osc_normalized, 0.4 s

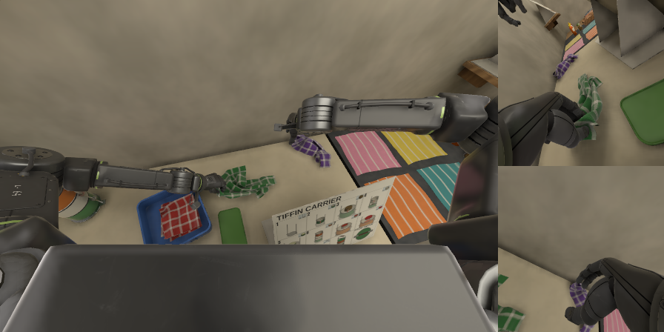R 489 -140 1106, -1 0 -100, 100 -5 -1, 40, tips 13 13 104, 20 65 105, 5 65 105, -8 34 55, -18 33 50. L 375 125 891, 0 0 -100, -51 86 0, 0, tips 13 -36 102, 19 -48 104, 5 -47 104, -8 -36 47, -18 -35 43. Base. Head 0 60. Camera 121 0 1540, 50 0 -87, 0 -100 0

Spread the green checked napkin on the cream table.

[0.085, 0.324, -0.366, -0.002, -0.006, -0.175, 0.00, 0.000, 0.000, 0.000, 0.000, 0.000, 0.000, 0.000, 0.000, 0.000, 0.000, 0.000, 0.000, 0.000, 0.000, 0.000, -0.024, 0.062, 0.018, 0.000, 0.001, -0.013, 1.00, 0.000, 0.000, 0.000, 0.000, 0.000, 0.000, 0.000, 0.000, 0.000, 0.000, 0.000, 0.000, 0.000, 0.000, 0.000, 0.000, 0.000, 0.000, 0.000, 0.000]
